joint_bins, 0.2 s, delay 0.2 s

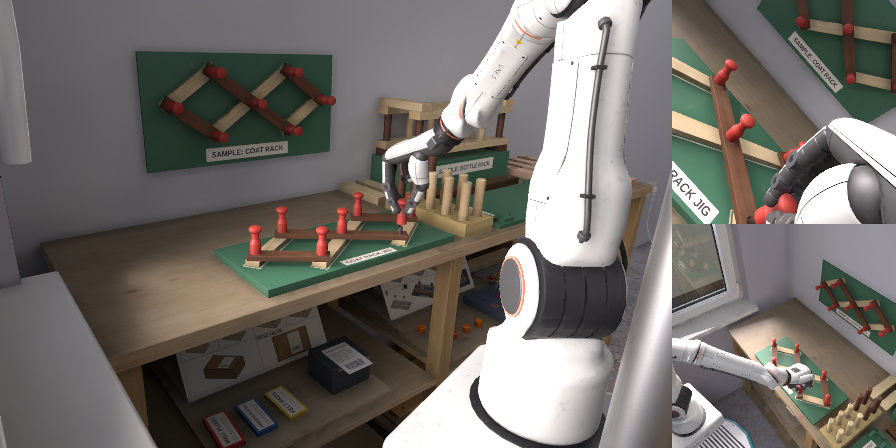R joints 49 1 120 39 37 -94, 488 -338 107, 8 -15 -99, 99 -6 9, 3, tips 22 54 176, 34 76 177, 9 79 177, -15 61 80, -31 59 72. Torso joints 371. Base. Camera -72 601 444, 59 -74 -34, -77 -63 3

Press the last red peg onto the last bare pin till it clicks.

128 130 130 134 125 123 0 127 128 129 128 128 128 128 127 128 128 128 128 128 128 128 128 128 128 128
